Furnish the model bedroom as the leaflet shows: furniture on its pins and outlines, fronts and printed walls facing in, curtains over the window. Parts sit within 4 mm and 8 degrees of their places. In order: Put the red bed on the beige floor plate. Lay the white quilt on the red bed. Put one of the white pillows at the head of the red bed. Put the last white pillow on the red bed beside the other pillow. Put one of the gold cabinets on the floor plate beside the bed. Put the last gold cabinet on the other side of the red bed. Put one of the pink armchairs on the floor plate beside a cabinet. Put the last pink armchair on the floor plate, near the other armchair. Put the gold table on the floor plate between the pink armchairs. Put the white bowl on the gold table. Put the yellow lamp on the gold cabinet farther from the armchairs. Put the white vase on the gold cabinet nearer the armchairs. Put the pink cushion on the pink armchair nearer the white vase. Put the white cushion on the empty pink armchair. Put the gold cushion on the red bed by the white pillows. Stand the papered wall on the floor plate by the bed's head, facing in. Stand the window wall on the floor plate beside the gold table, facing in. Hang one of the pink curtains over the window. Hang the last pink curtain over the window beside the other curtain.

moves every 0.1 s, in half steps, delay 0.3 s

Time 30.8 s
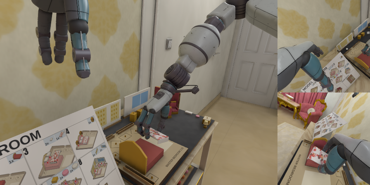C519 R517592396492599485426484435053t521520653i530592655m506593654e608462461 L466513333500600500564500423119t522514652i530370654m506370654e501493204

R500500500e499504502
R501500498500500500500e501504503
hold
hold
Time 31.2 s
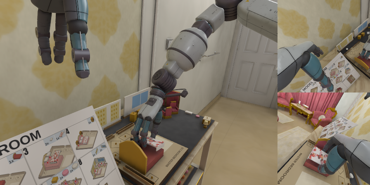C519 R513597393495598482438483423053t521520653i530592655m506593654e599466457 L466513333500600500564500423119t522514652i530370654m506370654e501493204

R499502502502502501500
R503504502504502505500t502516498i499489498
R504506500505504508500
R504510500
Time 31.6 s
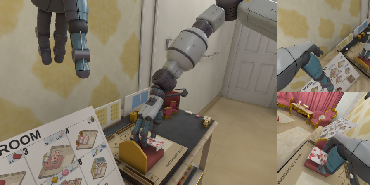C519 R513597393495598482438483423053t521520653i530592655m506593654e599466458 L466513332500600500564500423119t522514652i530370654m506370654e501493204

R502510501
R501508498
R502506497
R502506497502500501500
